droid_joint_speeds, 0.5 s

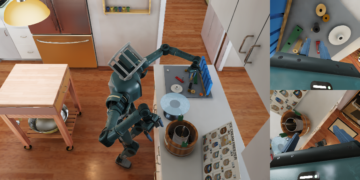R joints 130 76 -84 109 -80 108 -125, 390 -380 372, 42 0 -91, -32 -94 -15, 110. L joints 113 58 -119 71 102 -88 -41, 509 462 147, -4 6 -100, -78 -62 0, 29. Torso joints 450. Base. Camera 510 -1080 1507, -24 64 -73, 94 35 0

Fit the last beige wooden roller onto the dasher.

[0.00, 0.00, 0.00, 0.00, 0.00, 0.00, 0.00, 0.00, -0.09, 0.02, 0.05, -0.43, -0.03, -0.05, -0.39, 0.65, 0.000, 0.000, 0.000, 0.000]
